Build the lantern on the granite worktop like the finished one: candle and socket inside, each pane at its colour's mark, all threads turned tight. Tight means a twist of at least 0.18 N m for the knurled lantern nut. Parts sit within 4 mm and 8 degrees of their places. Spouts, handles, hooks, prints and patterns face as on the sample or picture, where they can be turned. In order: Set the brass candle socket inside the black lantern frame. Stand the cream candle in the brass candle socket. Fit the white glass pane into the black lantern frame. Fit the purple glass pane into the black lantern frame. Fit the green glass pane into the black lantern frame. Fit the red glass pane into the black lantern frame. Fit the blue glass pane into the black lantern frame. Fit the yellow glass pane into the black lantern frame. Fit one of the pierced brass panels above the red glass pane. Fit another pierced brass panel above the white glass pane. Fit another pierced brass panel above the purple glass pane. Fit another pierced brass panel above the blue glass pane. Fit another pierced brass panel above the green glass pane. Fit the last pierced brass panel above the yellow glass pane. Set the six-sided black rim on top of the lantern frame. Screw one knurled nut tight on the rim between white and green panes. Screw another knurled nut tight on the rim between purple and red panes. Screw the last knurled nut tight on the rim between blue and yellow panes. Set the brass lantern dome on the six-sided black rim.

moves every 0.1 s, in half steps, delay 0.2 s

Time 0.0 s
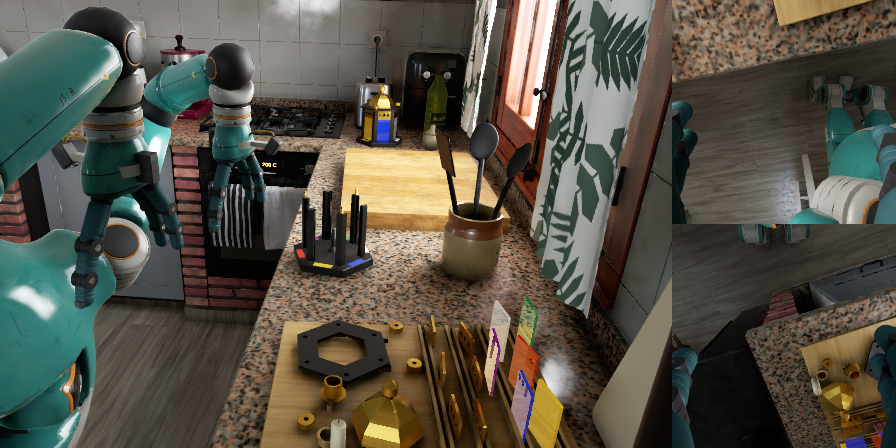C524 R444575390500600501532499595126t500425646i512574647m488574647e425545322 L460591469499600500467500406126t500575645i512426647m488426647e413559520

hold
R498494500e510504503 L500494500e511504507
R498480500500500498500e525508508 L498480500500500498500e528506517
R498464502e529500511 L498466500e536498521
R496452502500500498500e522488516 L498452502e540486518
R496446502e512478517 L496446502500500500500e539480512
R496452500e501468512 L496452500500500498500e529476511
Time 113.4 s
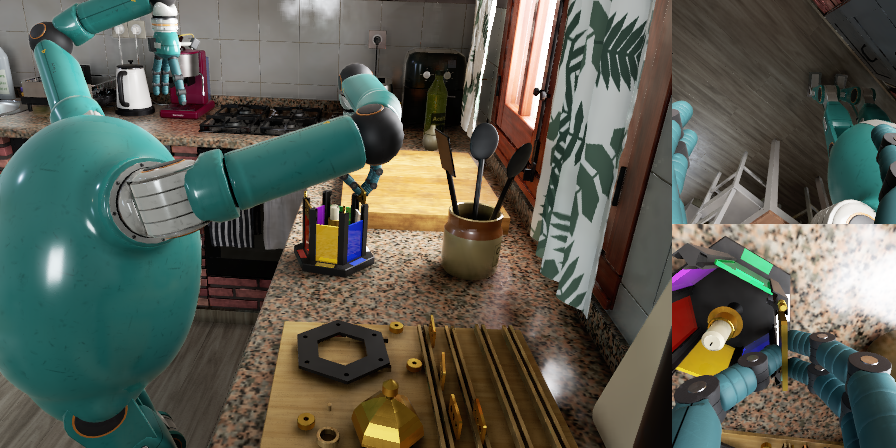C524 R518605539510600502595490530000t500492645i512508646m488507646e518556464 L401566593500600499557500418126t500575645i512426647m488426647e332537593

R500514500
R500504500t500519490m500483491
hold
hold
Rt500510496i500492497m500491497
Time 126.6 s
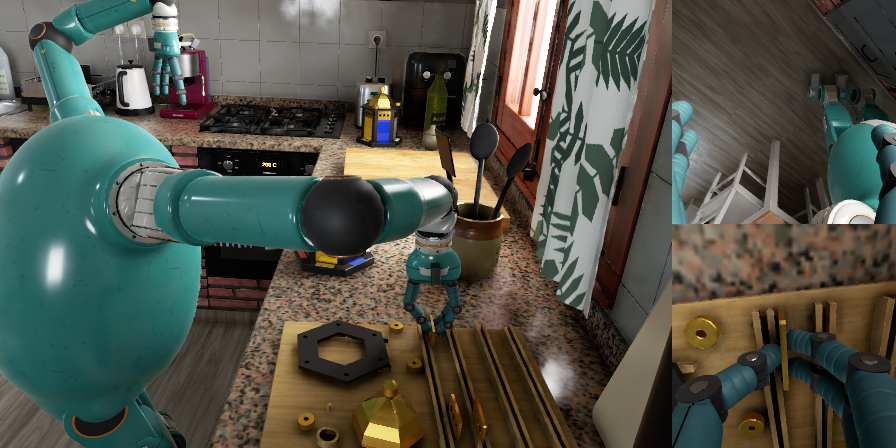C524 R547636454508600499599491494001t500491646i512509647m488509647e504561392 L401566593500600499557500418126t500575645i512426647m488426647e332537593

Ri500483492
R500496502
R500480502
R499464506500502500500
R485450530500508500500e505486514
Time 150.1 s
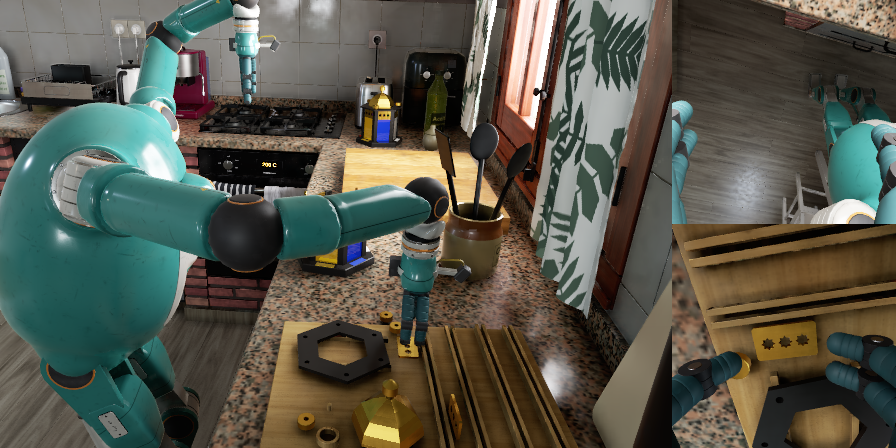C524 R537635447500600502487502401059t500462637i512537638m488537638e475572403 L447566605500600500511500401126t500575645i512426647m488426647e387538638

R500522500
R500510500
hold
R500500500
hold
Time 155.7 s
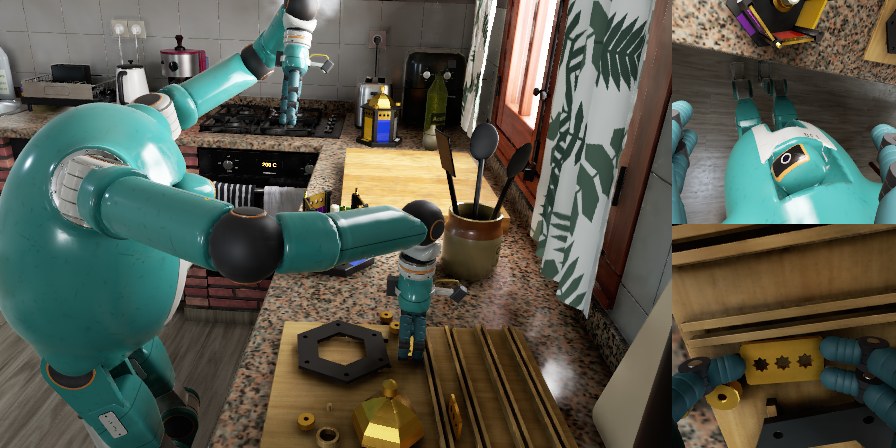C524 R537643447501600502487502401049t500465633i512531632m488532632e475576403 L477568545490595471511472405126t500575645i512426647m488426647e452547620

L490502439520498494500e512450435
L489504449519498492500e507458443
L490506459515498492500e505466447
L493506467513498493500e502470454
L496504474512498495500e498474462
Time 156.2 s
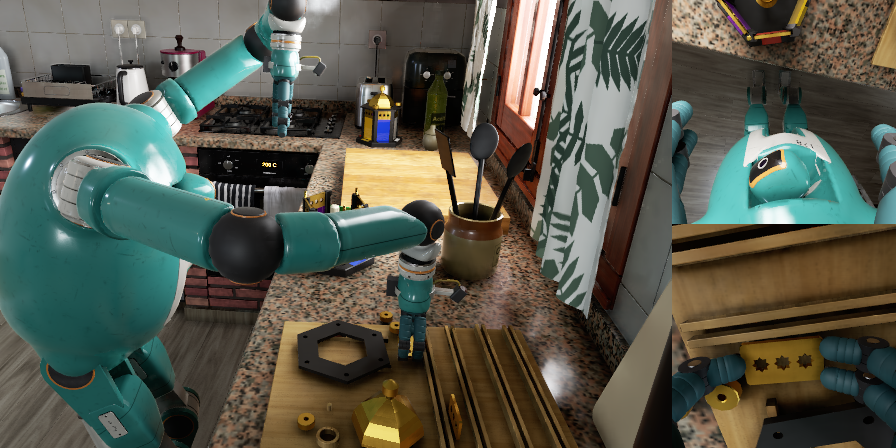C524 R537643447501600502487502401049t500465633i512531632m488532632e475576403 L474569528495599490510491401126t500575645i512426647m488426647e458533601

L496504480508498495500e495478472
L497500488504500498500
hold
L502502500500500500500
hold
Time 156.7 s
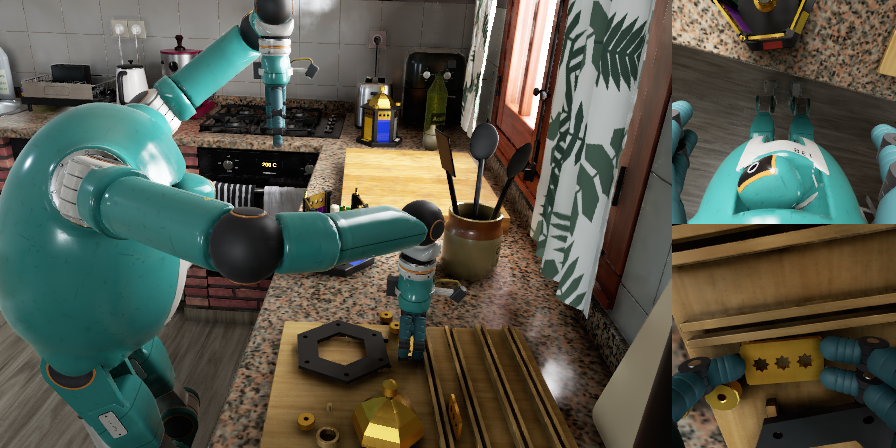C524 R537643447501600502487502401049t500465633i512531632m488532632e475576403 L472570521500600500511500401126t500575645i512426647m488426647e457527592

L500500500
Lt500499500i500501500m500501500
R500502500t500503500 L510496495498500500500t500491500i500509500m500509500
R500496500 L525490488496500498500t500488500i500512500m500512500
R500490500 L550504475490500499500t500489500i500511500m500511500
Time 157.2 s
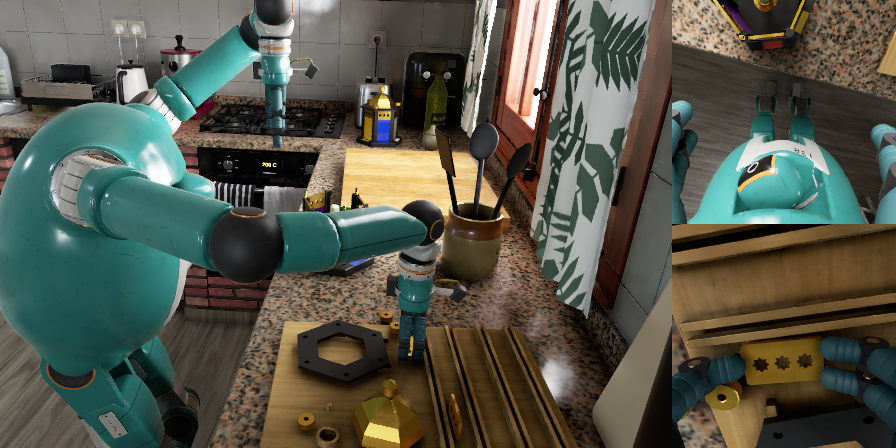C524 R537643447501600502487502401049t500465633i512531632m488532632e475576403 L473570521500600500511500401126t500574646i512427647m488427647e457527592

R500484500t500504499i500497499m500497499 L573528463482498498500t500491500i500511500m500511500
R500472504502502500500t500505498i500496499 L584544458474498497500t500493500i500511500m500511500
R499458510506508501500m500497499 L588548457469500495500t500494500i500511500m500511500
R494458521512518503500t500506498i500495499m500496499 L590550455467500495500t500494500i500511500m500511500
R487470531519528506500t500507498 L590552455465498495500t500494500i500511500m500511500
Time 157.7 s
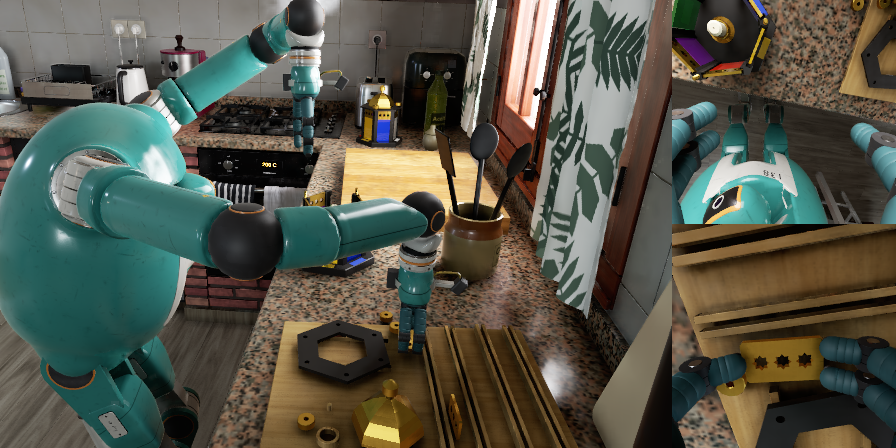C524 R537638448501600503486503401049t500466633i512531632m488532632e475575403 L490575512502599483512483402096t500558646i512445647m488445647e463534589

R485480536523532508500t500507497i500494498 L588554455465498495500t500493500i500511500m500511500
R485484536523534510500t500508497m500495499 L586556456467498495500t500492500i500511500m500511500
R487484533523534512500 L575568463472498497500t500491500i500512500m500512500e523562492
R489486531523532512500 L559582470478500496500t500491500i500512500m500512500
R489488529523532512500 L538582480485500495500t500491500i500512500m500512500
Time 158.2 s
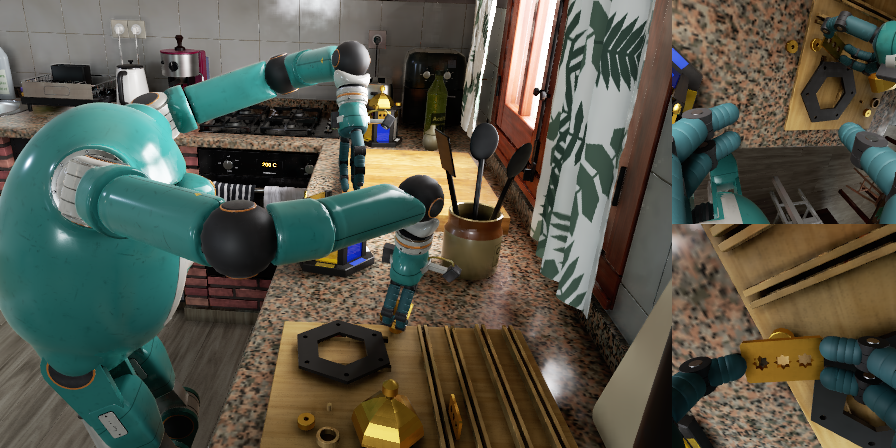C524 R533631457498598522459519411049t500466633i512531632m488532632e473573401 L514590499505589455512455412071t500549646i512461647m488461647e471551587

R489488527521532514500 L519572490t500491500i500513500m500513500
R489488527522532516500 L506546495t500489500i500512500m500512500
R489488529522532518500 L500520498t500488500i500506500m500506500
R489490527522530520500 Lt500487499i500505499m500505499
R489490527522528520500 Lt500487499
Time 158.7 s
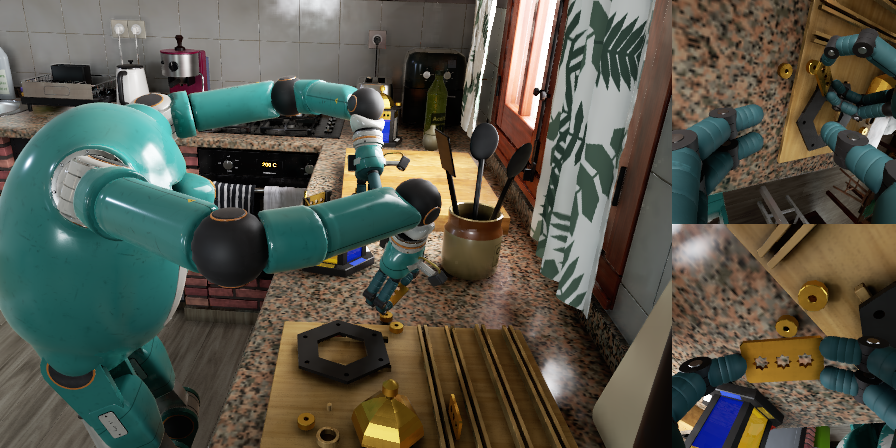C524 R530627466495590543431528433049t500466633i512531632m488532632e471575398 L521607495507585447511447416039t500535646i512478647m488478647e475564587

R489488527520528522500 Lt500497499i500504499m500504499
R489488527520528522500 Lt500496499i500506499m500506499
R489488531522528524500 Lt500499500i500499500m500499500
R489488531521526526500 Lt500494499i500502500m500502500
R487488535521524526500 Lt500498501i500498501m500498501
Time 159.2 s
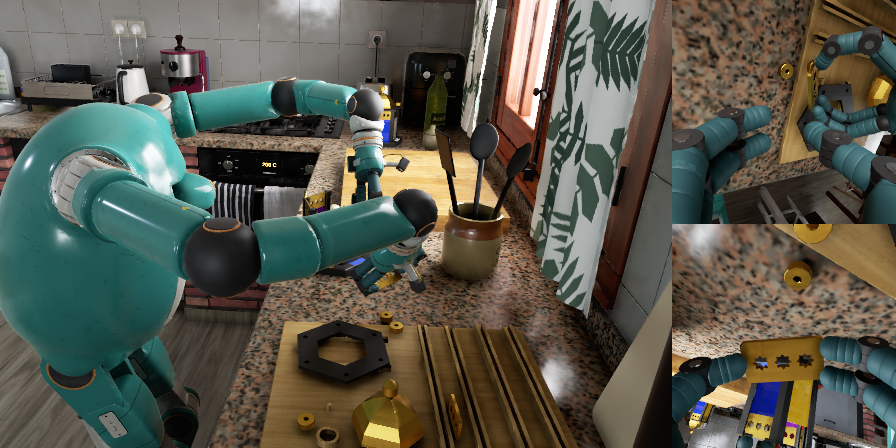C524 R527624474493578562411523461049t500466633i512531632m488532632e469577396 L521607495507585447512447416022t500523645i512484646m488484646e475564587

R486486538521522526500 Lt500498500i500502500m500502500
R486484538519520526500 Lt500495498i500505498m500505498
R486482540516518523500 Lt500499500i500499500m500499500
R489490529511512515500
R493496513e500494500
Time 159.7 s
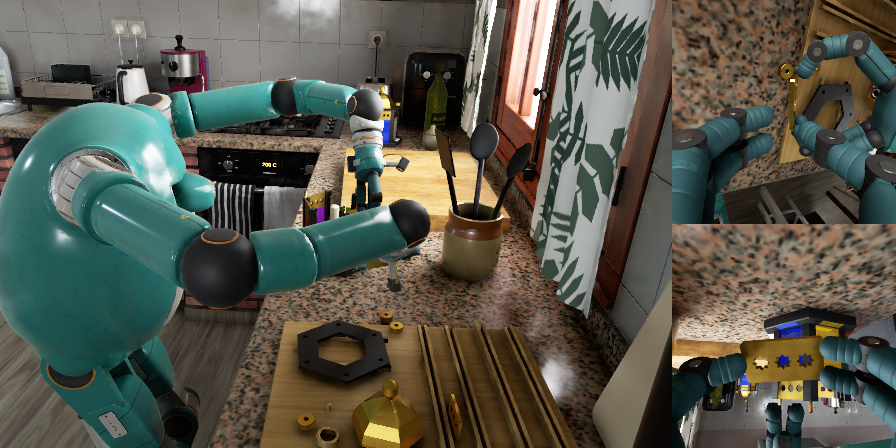C524 R523619484490563577401504484049t500466633i512531632m488532632e468580395 L521607495507585447512447416015t500518644i512486645m488486645e475564587

hold
R502498498500500500500
hold
hold
L499510494498496500500t500498500i500501500m500501500
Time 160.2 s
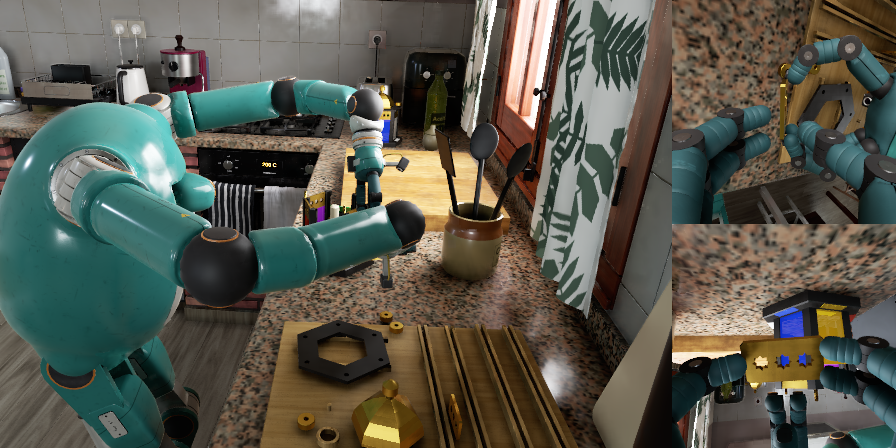C524 R522618487490560579401500488049t500466633i512531632m488532632e468580395 L521607495507585447512447416019t500519645i512483646m488483646e475564587

L499526486498492500500t500491497i500506498m500506498
L500534482500492498500t500498499i500502499m500502499
L502526484t500491497i500508498m500508498
L501520488t500502502i500500501m500500501
L501518490t500496499i500503499m500503499
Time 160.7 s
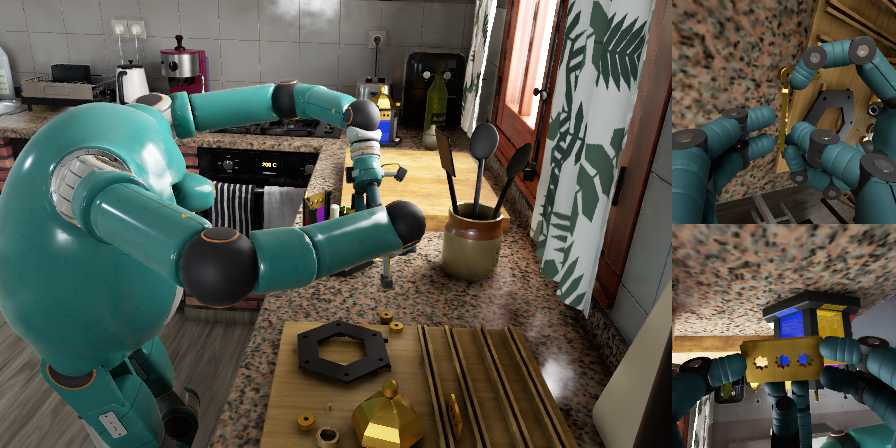C524 R522618487490560579401500488049t500466633i512531632m488532632e468580395 L521612492510584447515446417011t500514644i512486645m488486645e475566586

L501514492t500504502i500497502m500497502
Li500498501m500498501
hold
hold
Lt500496500i500504500m500504500
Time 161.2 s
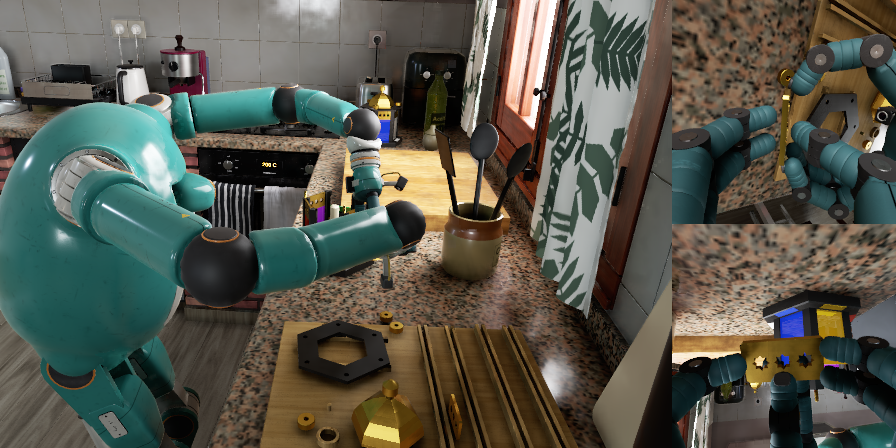C524 R522618487490560579401500488049t500466633i512531632m488532632e468580395 L521615490510584447515446417012t500515645i512486646m488486646e476568584

hold
Lt500496500i500504500m500504500
Lt500496500i500504500m500504500
Lt500496500i500504500m500504500
Lt500496500i500504500m500504500
Lt500499500i500501500m500501500
Lt500492496i500506497m500507497
Lt500484491i500512494m500512494
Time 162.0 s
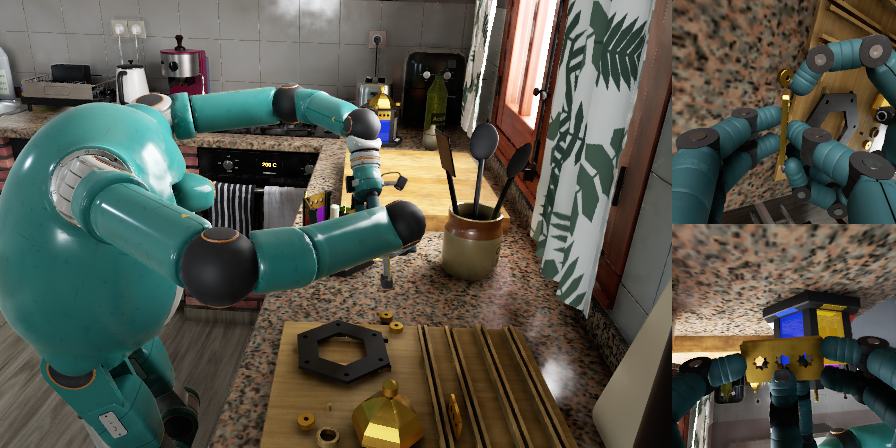C524 R522618487490560579401500488049t500466633i512531632m488532632e468580395 L521615490510584447515446417000t500509645i512492647m488492647e476568584

Lt500480488i500516492m500516492
Lt500481489
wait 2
Rt500506497i500496499m500496499
Rt500502500i500499500m500499500
R500500498t500499501i500501501m500501501
R500498498t500498503i500502504m500503504
R500498498t500495506i500504506m500504506
R500496496t500493509i500504508m500503508
R501492490t500494506i500506507m500506507
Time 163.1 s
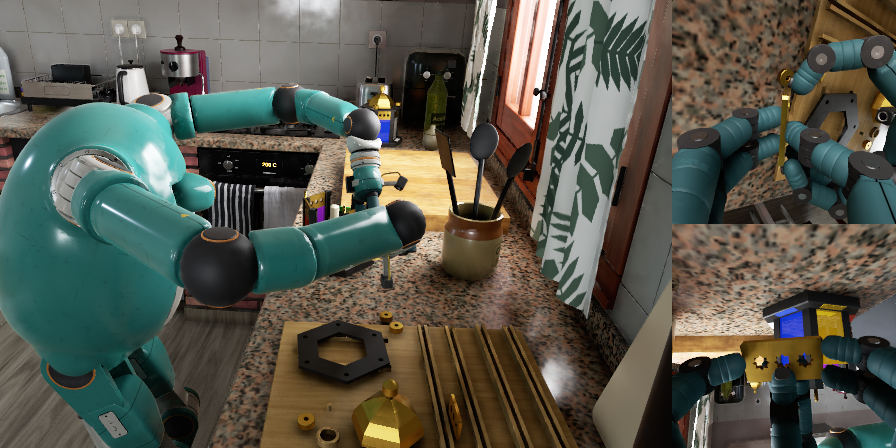C524 R522618487490560579401500488052t500464635i512533634m488534634e468580395 L521615490510584447515446417000t500508644i512492646m488492646e476568584

R502486482i500505505 L500496500
R503478472i500504503 L500480500
R507470463i500502501m500501501 L499458508502500500500
R508460461496500500500 L490444537512506499500
R510458461492500501500 L482438568522512498500
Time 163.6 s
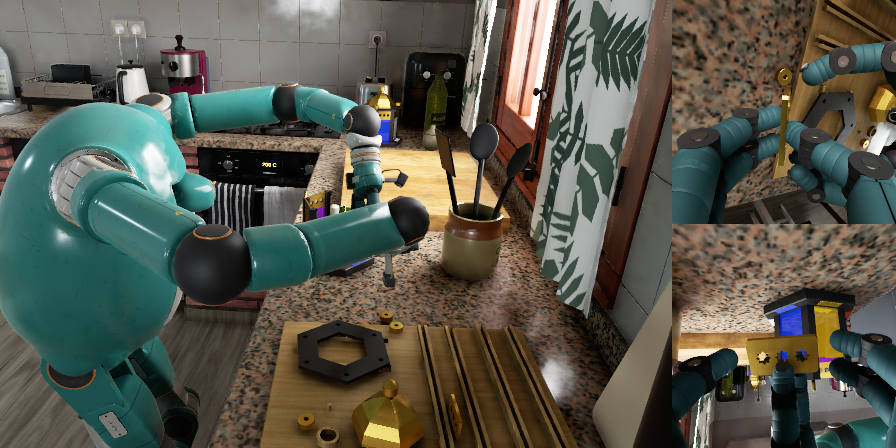C524 R523614482490560579401500488066t500458642i512541643m488541642e467578394 L521612490510584447515446417000t500508644i512492646m488492646e476567584

R519476442484500500500 L478438588530516495500
R528500415474500500500 L475442599536520497500
R533510400468502501500 L474450603540524498500
R533512400464502501500 L472460605542526500500
R533512402460502500500 L472474609542526502500
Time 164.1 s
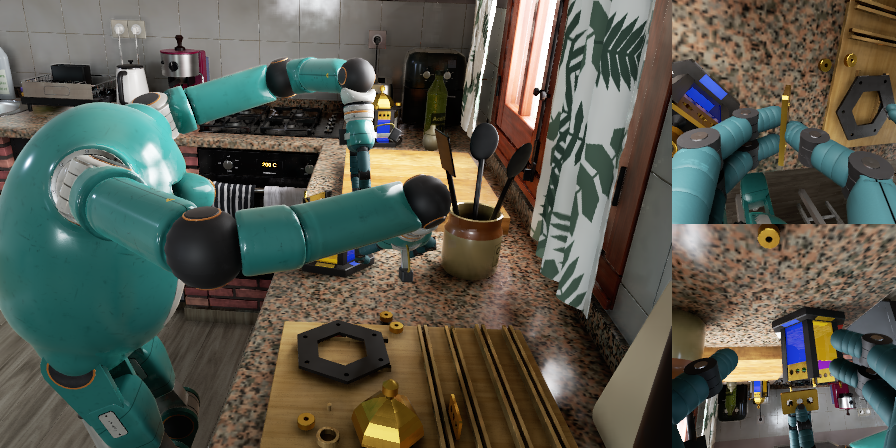C524 R528609464490571569401498488066t500458642i512541643m488541643e465573393 L516597512507595469501468405000t500508644i512492646m488492646e471554591

R533510402458502500500 L473486613541526504500
R533510404456502500500 L472506609535522505500e476482541
R533512404456502500500 L475522597528518503500e476492544
R533512402456504500500 L484538566518512502500
R533512402458504498500 L493544531508504503500
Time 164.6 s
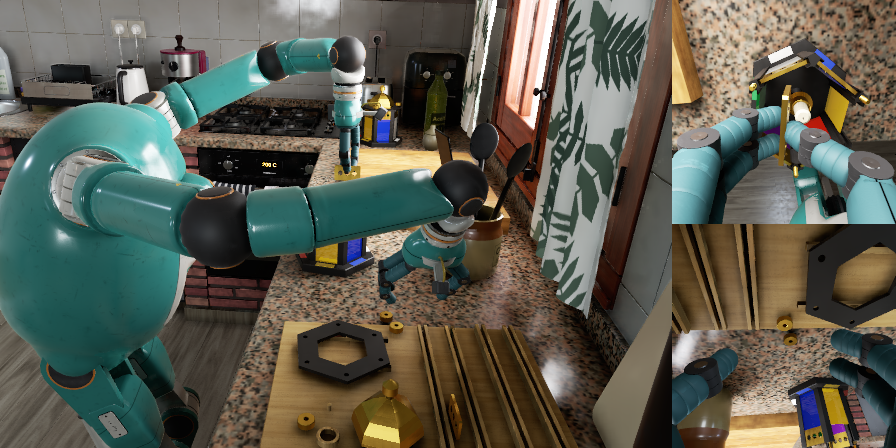C524 R537612436490592539401493492066t500458642i512541643m488541643e469568397 L509593542503600502479502402000t500508644i512492646m488492646e465545600

R533514402462502498500 L499530510
R533514404468500499500 L500510502
R528512415474500499500
R522510434482502498500
R514506462490500499500
